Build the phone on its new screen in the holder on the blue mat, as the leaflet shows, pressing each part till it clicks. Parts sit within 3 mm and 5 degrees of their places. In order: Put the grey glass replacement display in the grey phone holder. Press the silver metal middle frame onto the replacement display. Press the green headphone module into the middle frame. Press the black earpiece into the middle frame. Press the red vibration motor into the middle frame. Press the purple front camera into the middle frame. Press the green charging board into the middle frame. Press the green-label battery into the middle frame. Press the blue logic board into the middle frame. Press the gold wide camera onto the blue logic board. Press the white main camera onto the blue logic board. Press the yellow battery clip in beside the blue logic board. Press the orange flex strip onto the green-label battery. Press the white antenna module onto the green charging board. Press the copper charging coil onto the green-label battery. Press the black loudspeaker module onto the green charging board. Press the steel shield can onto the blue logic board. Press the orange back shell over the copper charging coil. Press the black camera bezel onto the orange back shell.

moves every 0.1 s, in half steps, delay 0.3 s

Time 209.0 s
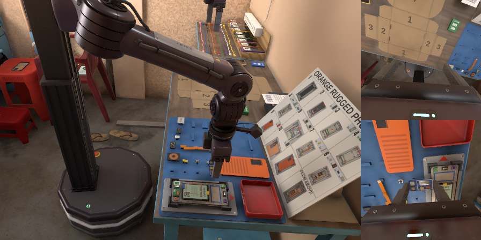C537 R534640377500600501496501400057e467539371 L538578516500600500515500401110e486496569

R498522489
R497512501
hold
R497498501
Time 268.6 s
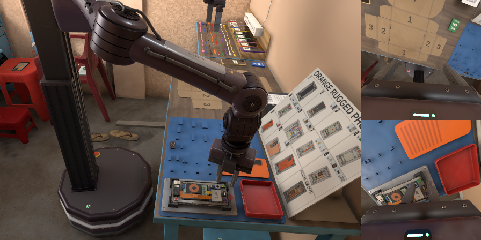C537 R542642371501600502590500457035e472543374 L538578517500600500515500401110e486496569

R545500563505586504500
R541508557505580504500
R534520548505568504500
R519526530503550503500
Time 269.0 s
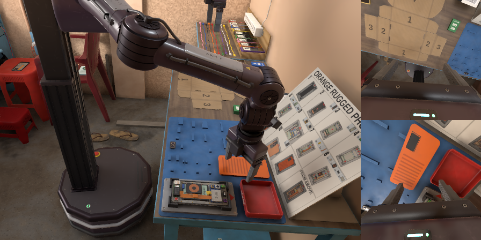C537 R554643384501600506544505410088e482549382 L539578516500600500515500401110e486496569

R504526512501534503500
R497514501502518501500
hold
hold
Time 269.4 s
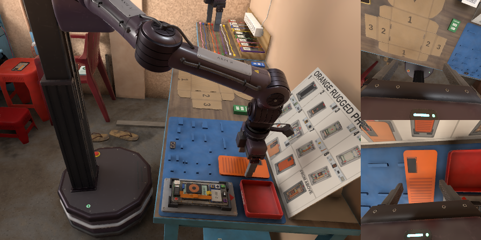C537 R561647393501600509499509400088e490554390 L539578517500600500515500401110e486496569

hold
R497498503
R497498503
hold
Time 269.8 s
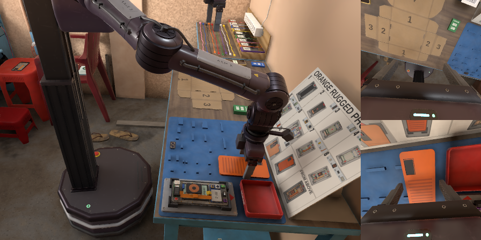C537 R561649392501600509494509401088e490555391 L538578516500600500515500401110e486496569

R495496502
hold
hold
R497498503
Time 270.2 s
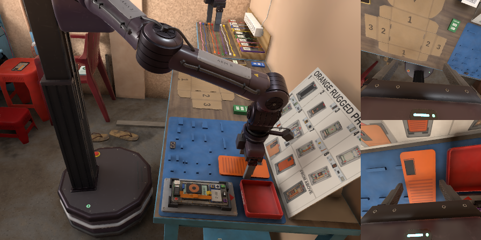C537 R561649392501600509494509401088e490555391 L538578516500600500515500401110e486496569

hold
R496502505
R494510504499500502500
R494512504
R496508505
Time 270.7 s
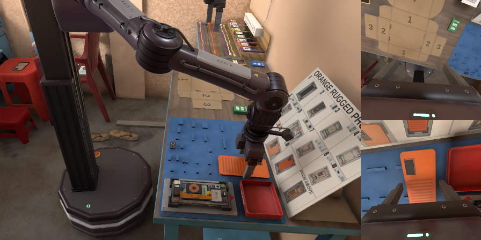C537 R561649392501600509494509401088e490555391 L538578516500600500515500401110e486496569

R497504503500498500460
R496500501500498500460
R495496502500500500460
R495496502
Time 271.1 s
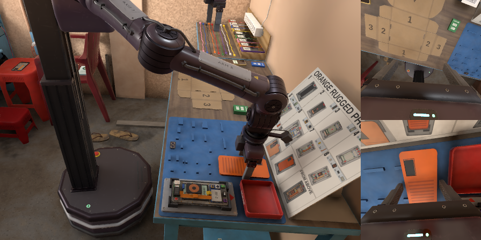C537 R561651393500600509494509401088e491556393 L538578516500600500515500401110e486496569

hold
R497498503500500500460
R497498503498500499490
R495498502498500499490
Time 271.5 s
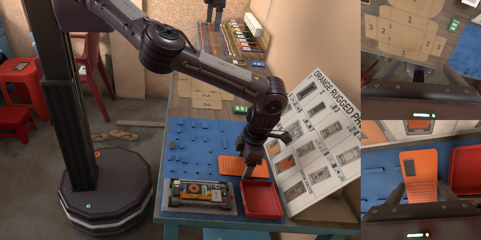C537 R560652393500600509494509401076e492556394 L538578516500600500515500401110e486496569

R496492501500500500490
R496480501
R489464496e495480485
R477450487498500499500
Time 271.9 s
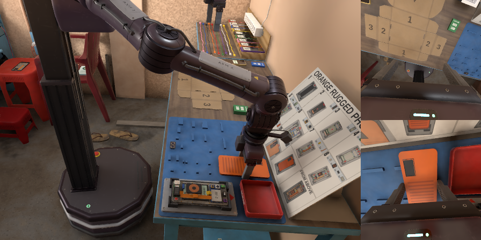C537 R561652393500600509494509401076e492556393 L538578516500600500515500401110e486496569

R455454471496500499500
R427472448496500501500
R411484434
R405494432496498501500
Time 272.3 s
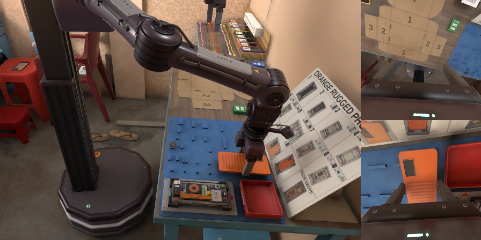C537 R559645391500600508494508400076e488552388 L539578516500600500515500401110e486496569

R409498435494498500500
R415498440
R426498446496500501500
R441504458
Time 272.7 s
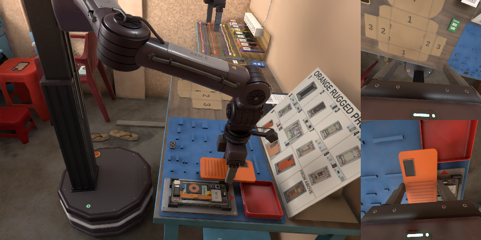C537 R541641378500600505495505400076e471546374 L538578516500600500515500401110e486496569

R459512472496498501500
R479516486
R492514497498500499500
hold
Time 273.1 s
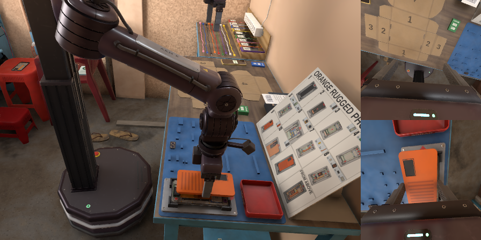C537 R525642366500600502495502400076e459538368 L538578517500600500515500401110e486496569

hold
hold
hold
hold
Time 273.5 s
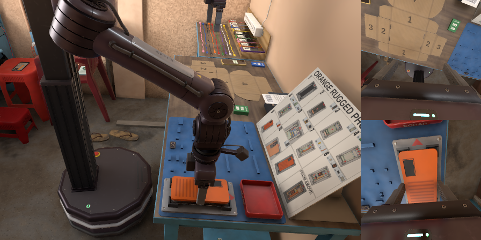C537 R523645364500600500496500400076e458537368 L539578516500600500515500401110e486496569

hold
R500498500
hold
hold
hold
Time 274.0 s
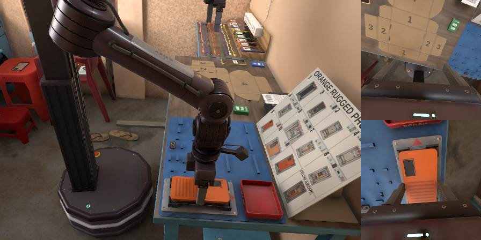C537 R522645364500600500496500400076e458537368 L538578516500600500515500401110e486496569

R497502503
R497508503
R497508503
R497506501
R497508501
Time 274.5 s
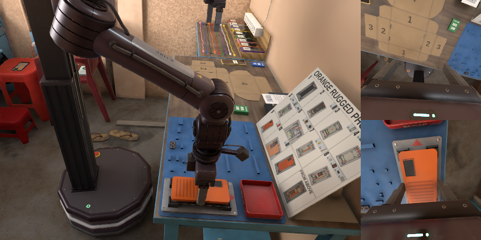C537 R523645364500600500496500400076e458538368 L538578516500600500515500401110e486496569

R497512501
R497518501
R497524501
R497530501
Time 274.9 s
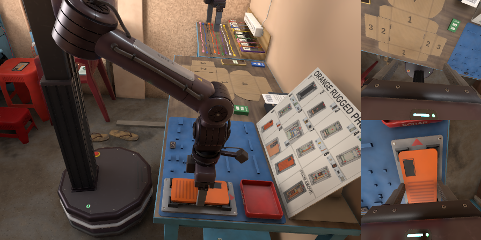C537 R523647364500600500496500400076e459539368 L538578517500600500515500401110e486496569

R497534501
hold
hold
hold
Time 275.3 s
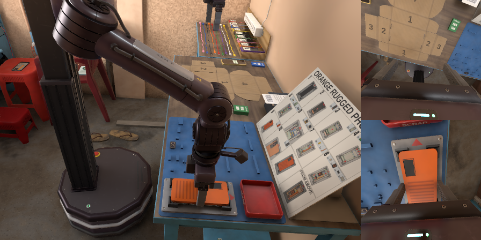C537 R523647364500600500496500400076e460539368 L538578517500600500515500401110e486496568

R497516503
R497502503502498501510
R497498503502498501506
hold
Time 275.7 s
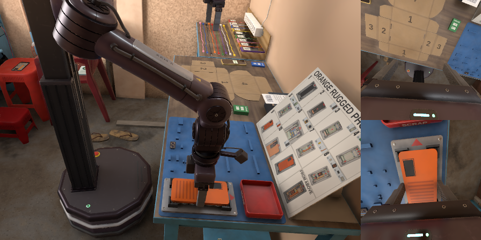C537 R523647364501600500496500400076e460540369 L538578517500600500515500401110e486496568

hold
hold
hold
R497496501
